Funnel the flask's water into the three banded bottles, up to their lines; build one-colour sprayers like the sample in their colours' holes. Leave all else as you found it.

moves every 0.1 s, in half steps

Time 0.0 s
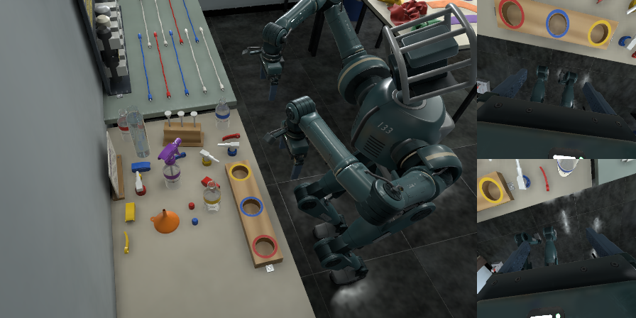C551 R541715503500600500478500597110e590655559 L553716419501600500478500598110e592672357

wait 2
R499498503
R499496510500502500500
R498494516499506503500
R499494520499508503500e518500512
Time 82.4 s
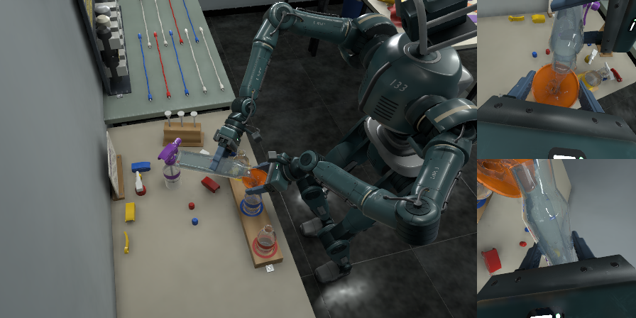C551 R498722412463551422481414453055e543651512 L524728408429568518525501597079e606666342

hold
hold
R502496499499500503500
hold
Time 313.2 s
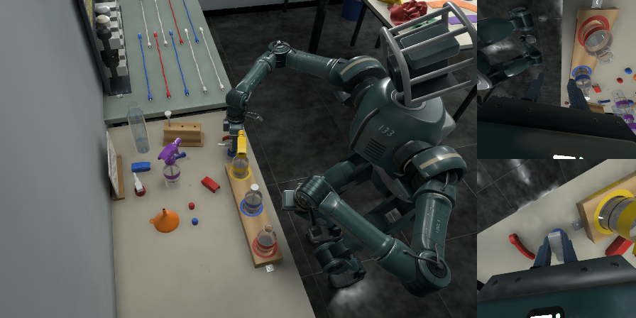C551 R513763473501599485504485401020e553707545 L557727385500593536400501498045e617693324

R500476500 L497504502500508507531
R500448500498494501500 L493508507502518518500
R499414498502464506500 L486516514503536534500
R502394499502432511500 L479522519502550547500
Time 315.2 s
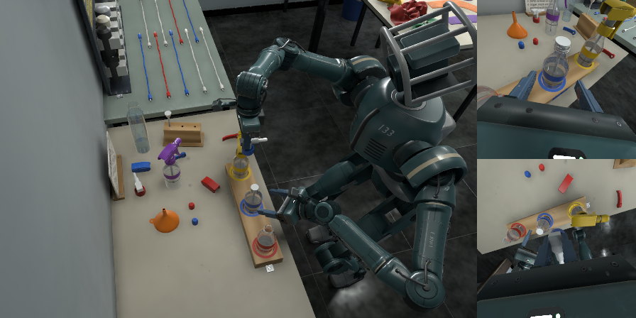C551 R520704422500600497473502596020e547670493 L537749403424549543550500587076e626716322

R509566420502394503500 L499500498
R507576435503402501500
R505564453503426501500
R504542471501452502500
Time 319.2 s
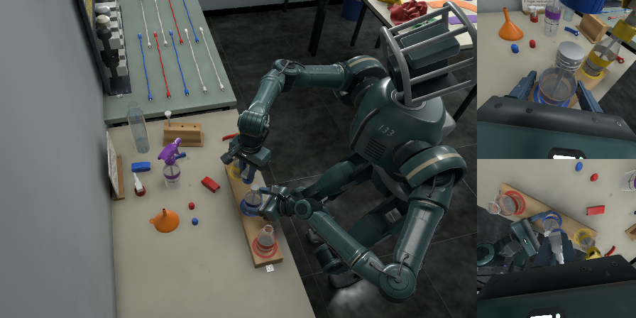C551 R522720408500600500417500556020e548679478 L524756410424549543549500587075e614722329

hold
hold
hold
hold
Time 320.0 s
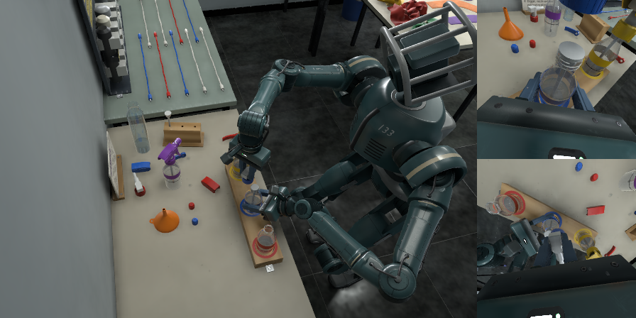C551 R522720408500600500417500556020e548679478 L524756409424549543549500587056e614722329

hold
hold
hold
hold
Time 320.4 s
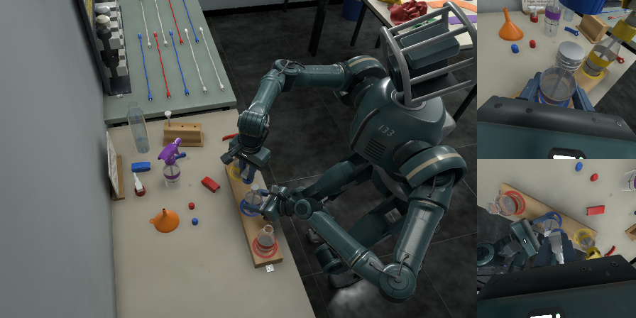C551 R522720408500600500417500556020e548679478 L524755409424549543549500587056e614722329

hold
hold
hold
hold
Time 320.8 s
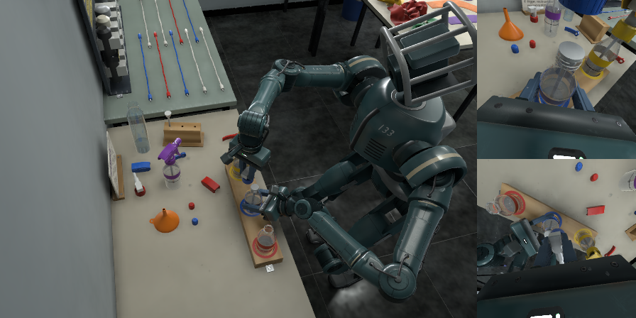C551 R522720408500600500417500556020e548679478 L524755409424549543549500587056e614722329

hold
hold
hold
R503500498
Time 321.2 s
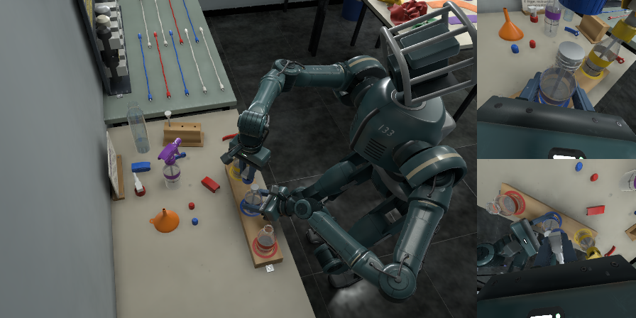C551 R522720408500600500417500556020e548679478 L524755409424549543549500587056e614722329

R509502496
R517506493
R522510493498498501500
R523514492
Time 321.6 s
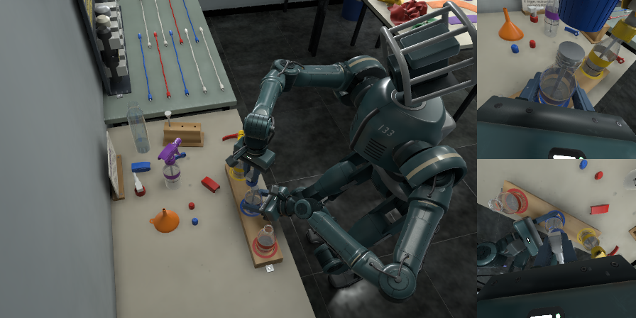C551 R526721407500600499417500556020e547680478 L524755409424549543549500587056e614722329

R519518492
R511520495
R506522498
R502520499
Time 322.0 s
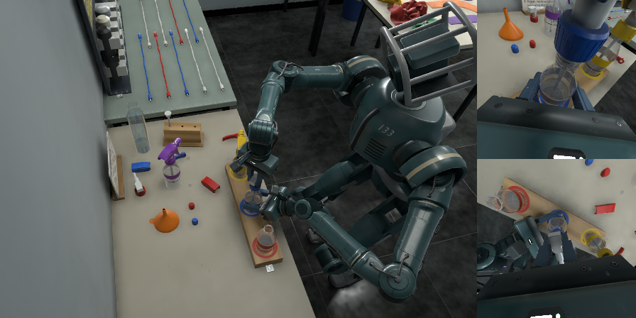C551 R528726406500600499417500556020e547682479 L524755410424549543549500587056e614722329

R500520500
R500514500
R498508501
R500504500
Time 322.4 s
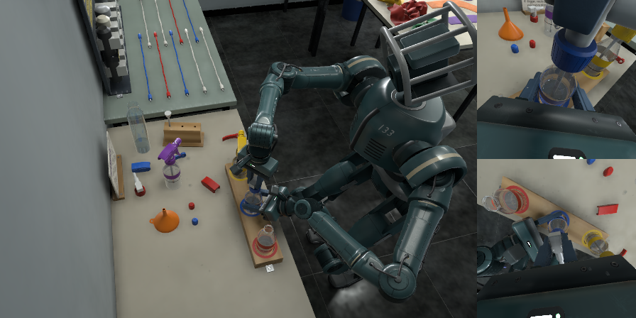C551 R528728406500600499417501556020e546683479 L524755410424549543549500587056e614722329

hold
hold
hold
R497502502500530500500
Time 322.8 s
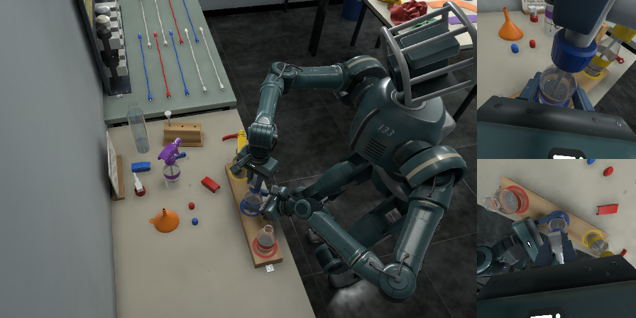C551 R528728406500600499417501556020e546683479 L524755410424549543549500587056e614722329

R497504502500564500500
R496504505500590500500
R498504504500604500500
R499504506502610499500
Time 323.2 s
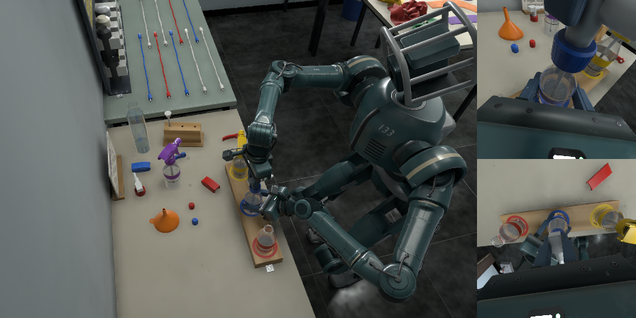C551 R527728407499600499472501596020e546683480 L524755409424549543549499587056e613722329

R501504504500610500500e502488503
R503504505499610498500
R503504505499610498500
R504504502499610498500
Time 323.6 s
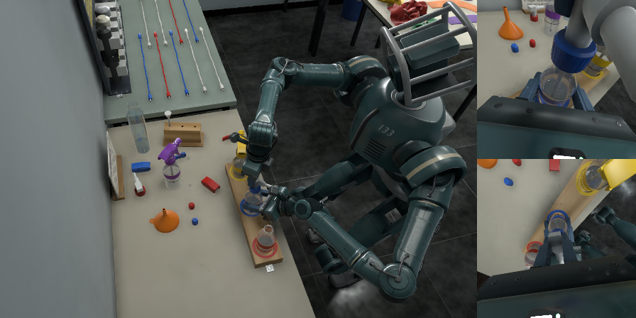C551 R527729408498600500541500591020e546680481 L524756409425549543549499587056e613722329

R506504501499610498500
R507504500497610499500
R506504498497612499500 L501498502
R505504497494610499500e502488503
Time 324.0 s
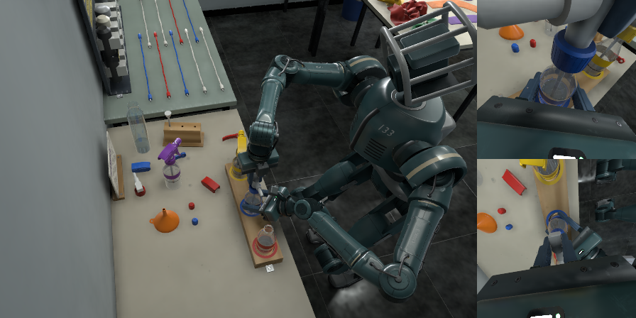C551 R528729409499600502594500534020e547678481 L524756409425549543549499587056e613722329

R505504497496610501500
R506502494496610501500
R504502492496612501500
R503502491497612502500
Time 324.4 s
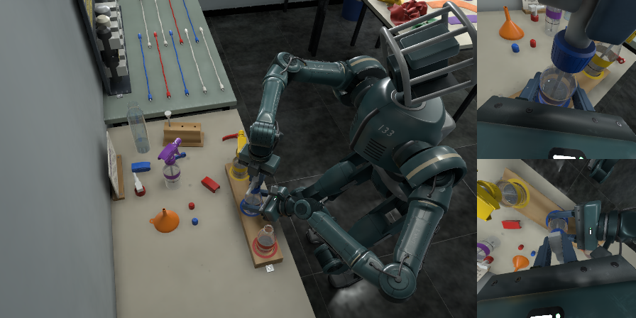C551 R530729409501600503584501446020e548676481 L524756409424549543549499587056e613722329

R502502492497610502500
R501502490495610503500
R499502491496612505500
R498502489498612504500e509480496
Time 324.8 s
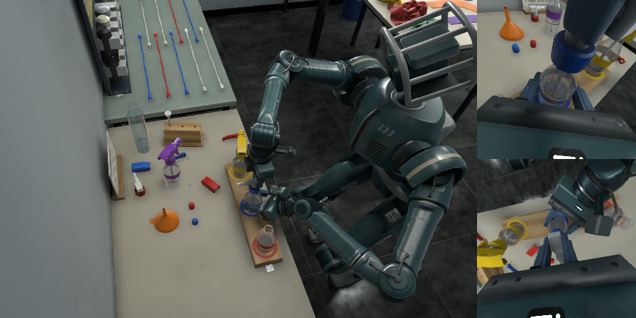C551 R531729408502600502520501402020e549674480 L524756409424549543549500587056e613722329

R496502491498610504500
R494502492498610504500
R493502493498612504500
R493500493498612504500
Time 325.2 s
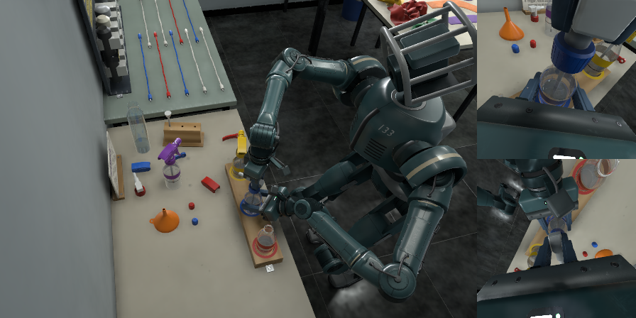C551 R531729407503600500443502418020e551670479 L524756409424549543549500587056e613722329

R491500494499610503500
R492500496499606503500
R492500496499598503500
R493500497499574503500
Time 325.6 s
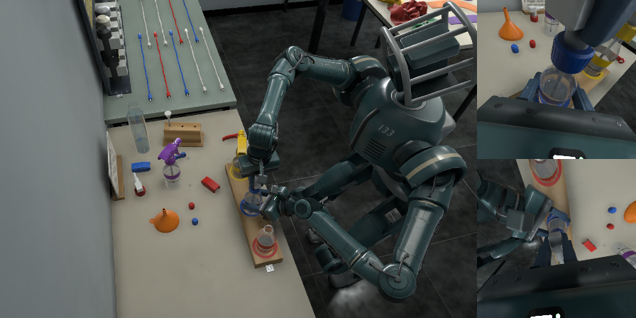C551 R530729406502600500404502471020e552668477 L524755410424549543549500587056e613722329

R496500498499548503500
R496500498499526503500
hold
hold
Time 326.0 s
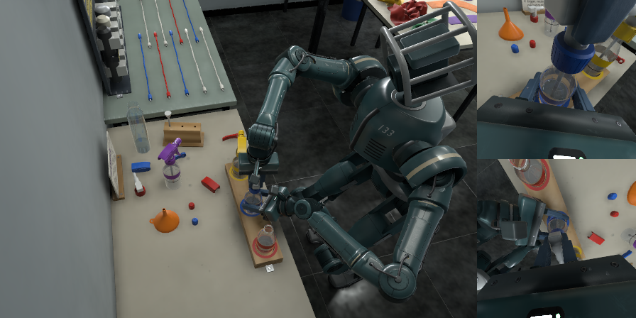C551 R529729406502600500400502493020e553667477 L524755409424549543549500587056e614722329

hold
hold
hold
L501498502500500500511
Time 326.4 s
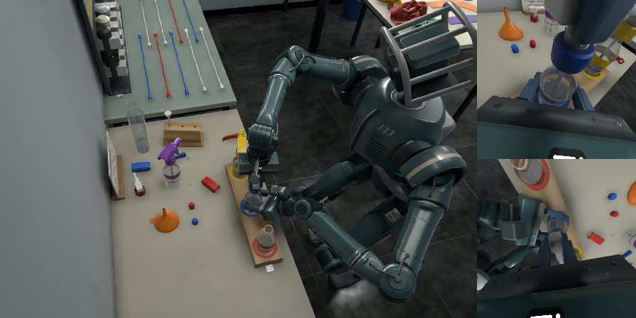C551 R529729406502600500400502493020e553667477 L524755409424549543549500587056e614722329

hold
L502500499
hold
R500498500499498503500
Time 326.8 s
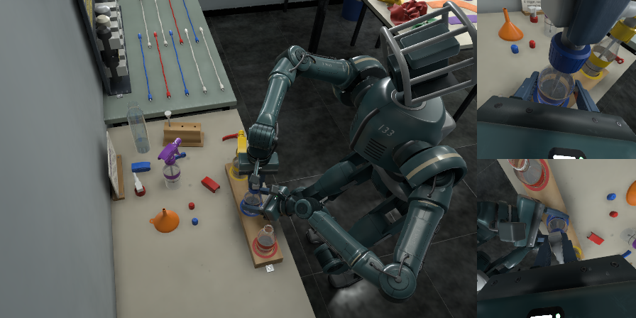C551 R529729406501600499400501493020e553667477 L524755410424549543549500587067e614722329

R500494500499496503500
R503494501500476500500
R503494501500442500500
R504498502500412500500
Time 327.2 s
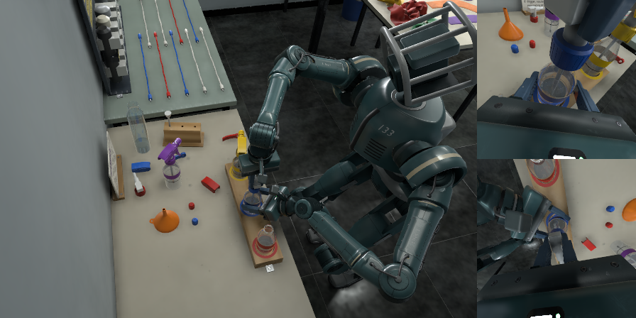C551 R529729406501600499404501473020e553667478 L524755410424549543549500587067e614722329

R504498502500398500500
R505500504501394502500
R503500505501392502500
R501498504500390500500e496508508
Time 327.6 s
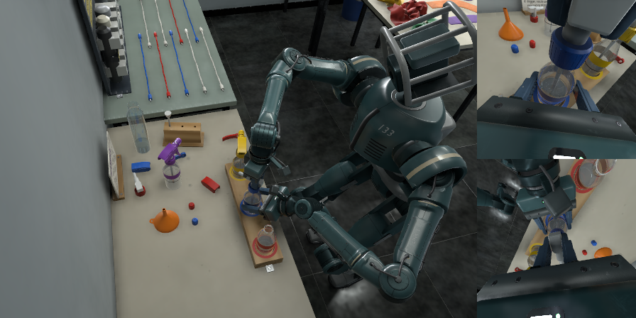C551 R530729407501600500450501413020e551670479 L524755410424549543549500587067e614722329

R501498504500392500500
R499498506498392501500
R499500506498390501500
R497500507498390501500
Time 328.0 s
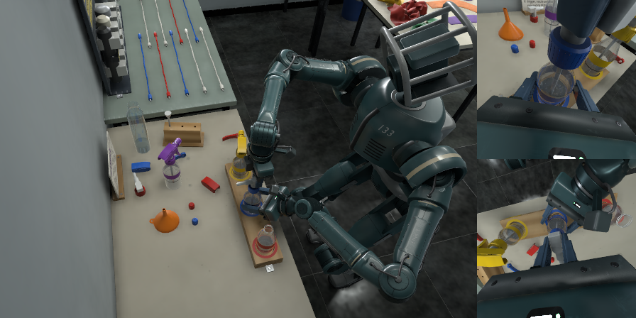C551 R530729408501600501538500407020e549673480 L524755410424549543549500587067e614722329

R498500504501392502500
R495498503500392500500
R495500503500392500500
R494500502500392500500
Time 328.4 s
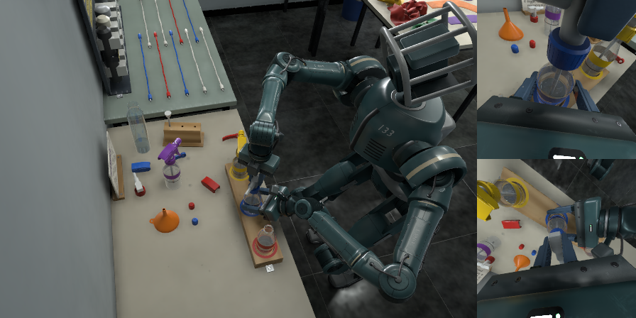C551 R529729409500600501593500462020e548676481 L524755410424549543549500587067e614722329

R496500501500390500500
R494500499498390501500
R493498497498390501500
R495498496500392500500
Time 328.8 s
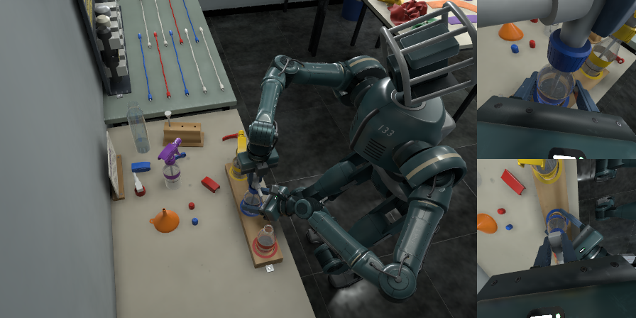C551 R528729409499600501595500532020e547679481 L524755410424549543549500587067e614722329

R495500496498392501500
R497500495497390499500
R496498493497390499500
R499498491499392498500e501502494
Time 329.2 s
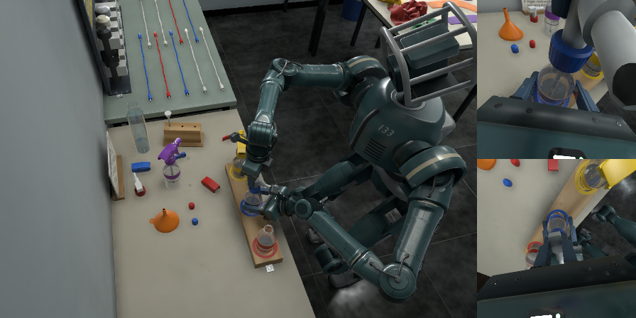C551 R527729408499600501534500594020e546681481 L524755410424549543549500587067e614722329

R499500491499392498500
R502500492497390499500
R503500493497390499500
R504498492499392498500
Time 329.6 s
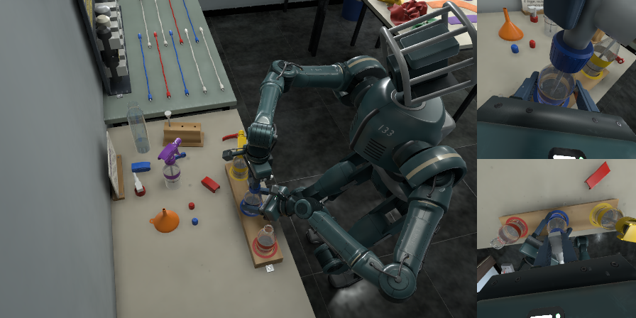C551 R527729407499600500465500594020e546682480 L524755410424549543549500587067e614722329

R504498492499394498500
R504500495499414498500
R503504498499450498500
R503504498499478498500
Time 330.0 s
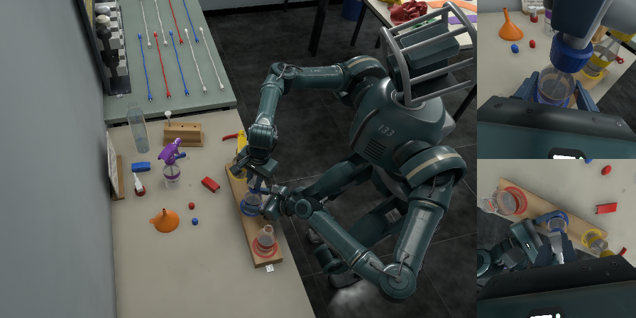C551 R528729406499600500418499557020e546683479 L524755410424549543549500587067e614722329

R502504499
hold
hold
hold
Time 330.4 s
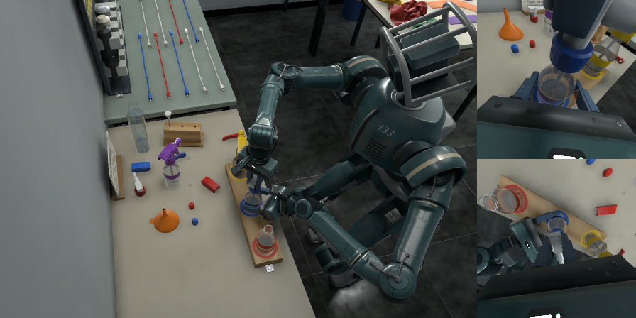C551 R528729406499600500416499555020e546684479 L524755410424549543549500587067e614722329

hold
L500502500
hold
hold
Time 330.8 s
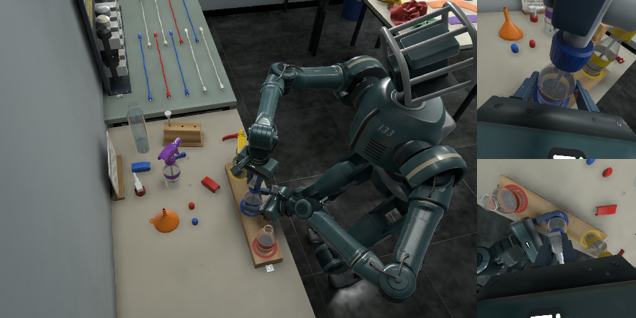C551 R528729406499600500416499555020e546684479 L524755410424549543549500587067e614722329

hold
hold
L499500498500500500485
hold
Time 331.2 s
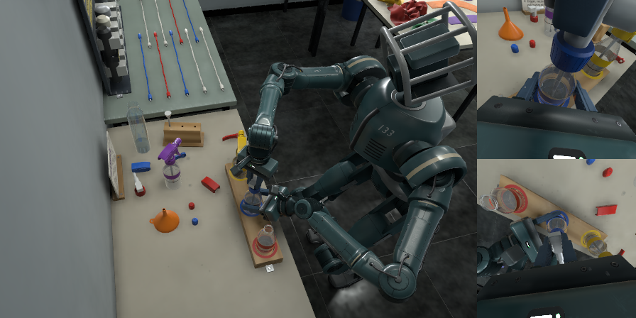C551 R528729406499600500416499555020e546684479 L524755409424549543549500587058e614722329

L500500500
hold
hold
L501500502500500500494
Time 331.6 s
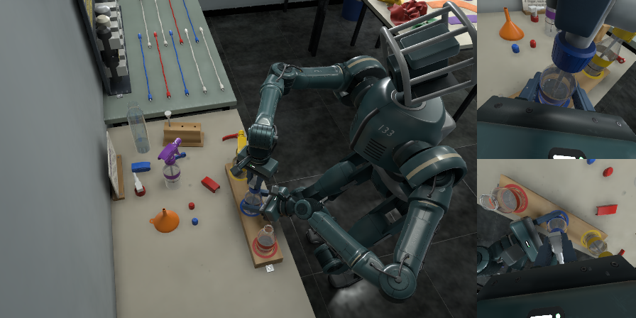C551 R528729406500600500416500554020e546684479 L524755409424549543549500587057e614722329

R499504498497512499500
R498506501497542499500
R497506502497572499500
R497506502498594501500
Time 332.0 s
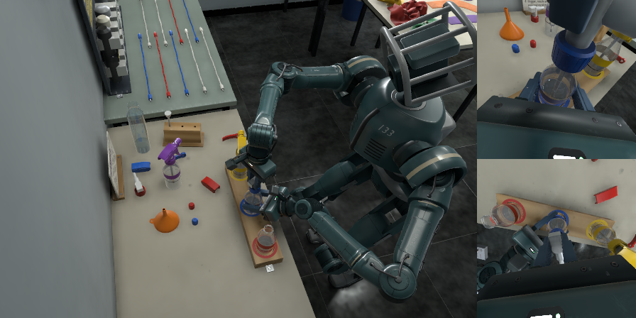C551 R528729406499600500441500580020e546683479 L524755409424549543549500587056e614722329

R497506502498606501500
R498506504498612501500
R498508504497612502500 L499500503
R501506504497612502500e499488510
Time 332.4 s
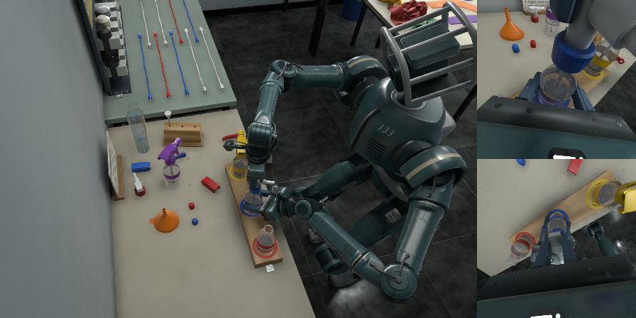C551 R527729408499600500516500599020e546682480 L524755409424549543549500587056e614722329

R502506503498612501500
R501506502498612501500
R503506501498612501500
R503506501498614501500
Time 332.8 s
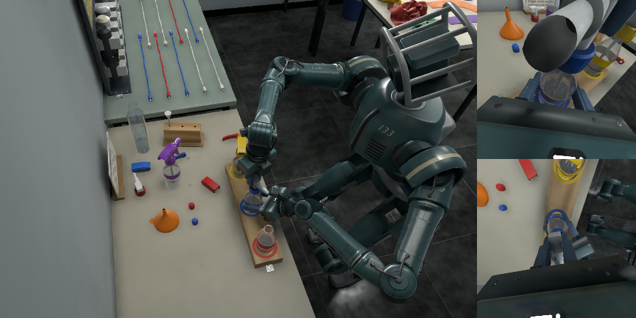C551 R528729409500600501582500557020e546680481 L524755409424549543549499587056e614722329

R504506499498614501500
R504506499499612503500
R505506497499612503500
R504506495498612501500e506484501
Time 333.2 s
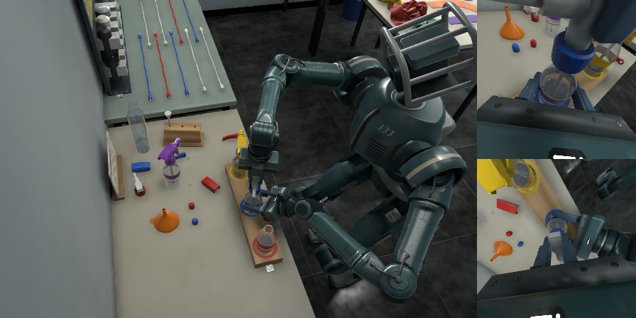C551 R529729409500600502598500479020e547678481 L524755409424549543549499587056e614722329

R504506495498612501500
R503506493498614501500
R503506493498614501500
R500506493498612501500
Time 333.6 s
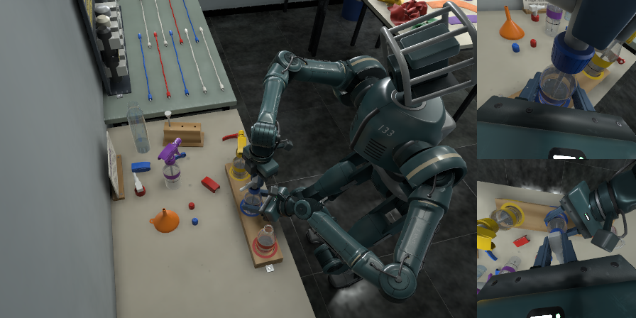C551 R531729408501600501552501415020e548675481 L524755409424549543549499587056e614722329

R500506493498612501500
R497506492498612501500
R497504492498612501500
R494504492498614501500
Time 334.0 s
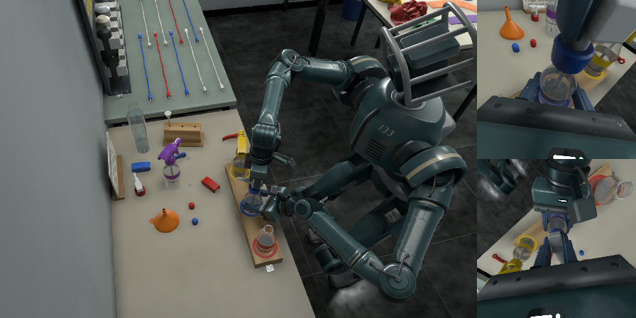C551 R531730407501600501474501403020e550672480 L524756409424549543549499587056e613722329

R494504492497614499500
R494504494497612499500e510482493
R494504494498610501500
R494504494497608499500
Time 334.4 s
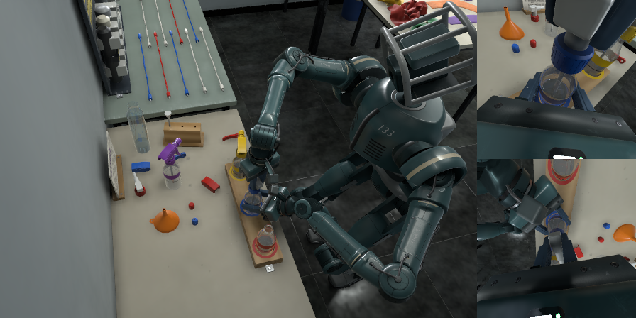C551 R530730406500600500413501451020e552669478 L524756409424549543549500587056e613722329

R492504496497594499500
R495504496497570499500
R496502498497544499500
hold
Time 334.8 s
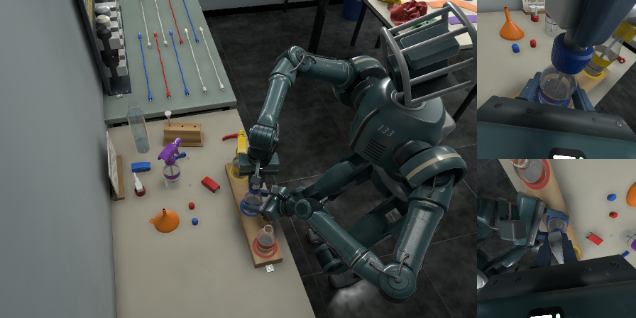C551 R529730406501600500400501492020e553667477 L524756409424549543549500587056e614722329

hold
hold
hold
hold
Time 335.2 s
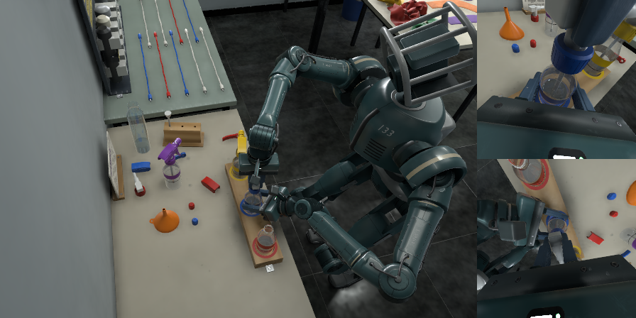C551 R529730406501600500400501493020e553667477 L524756409424549543549500587056e614722329

L501498502501500502510
hold
L500500500
R499502498498502501500
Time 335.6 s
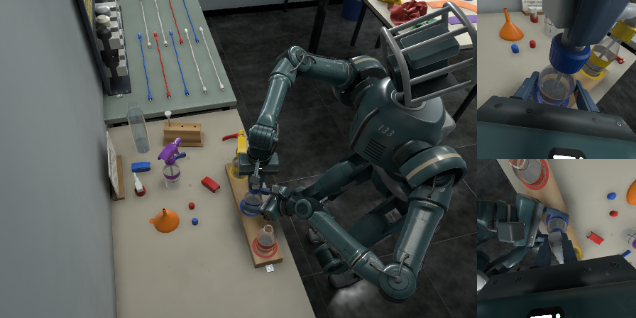C551 R529730406501600500400501493019e553667477 L524755410424548543549500587066e614722329

hold
R499500498
R499496498497496499500
R502494499497472499500
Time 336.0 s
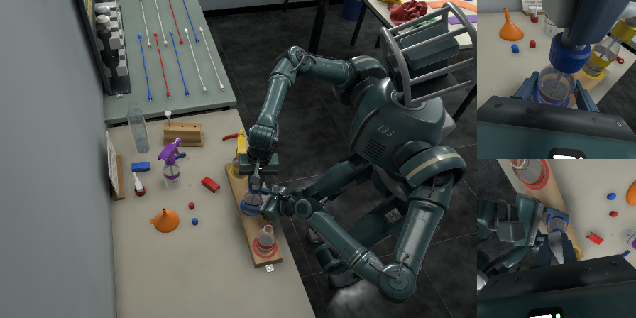C551 R529730406501600500400501493020e553667477 L524755410424548543549500587066e614723329

R504494499497444499500
R506496501497418499500
R504498502499402498500
R505500504500396500500
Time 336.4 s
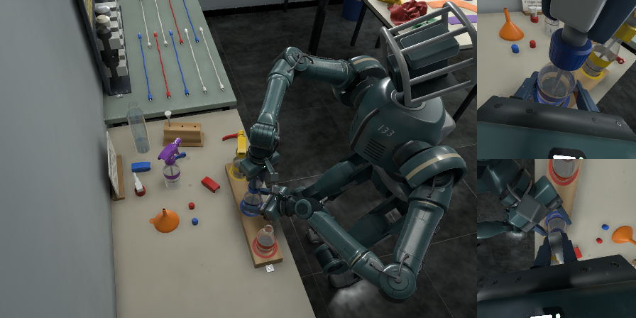C551 R530729406501600500425501434020e552669478 L524755410424548543549500587066e614723329

R505500504500394500500
R503498505500394500500
R501500504500394500500
R500500507501394502500
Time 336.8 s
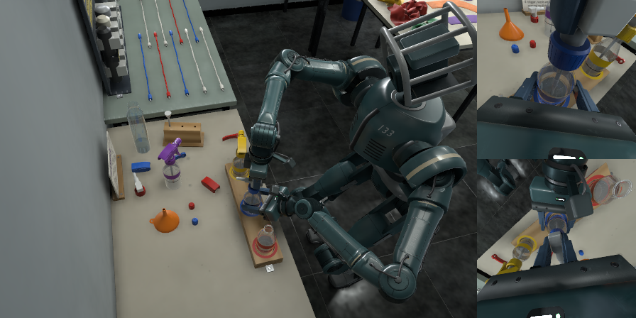C551 R530729407501600500494500400020e550672480 L524755409424548543549500587066e614723329

R499500506501392502500
R498498504500392500500
R496498505500394500500
R496500505500394500500
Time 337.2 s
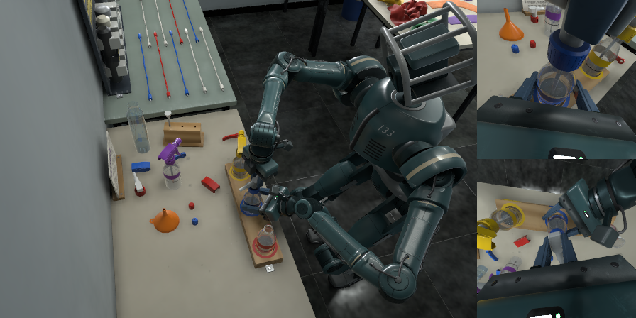C551 R530729408501600502559501419020e548675481 L524755409424548543549500587066e614723329

R495500503498394501500
R494500502498392501500
R493498500498392501500
R493498497498394501500
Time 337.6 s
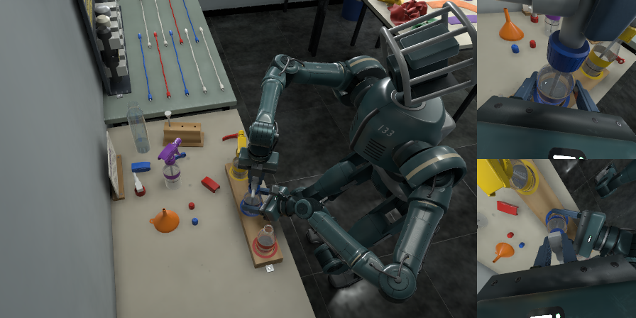C551 R529729409500600502600500495020e547678481 L524755409424548543549500587066e614723329

R494500499498394501500
R495500496498394501500e498504501
R495500496498398501500
R497502495497430499500
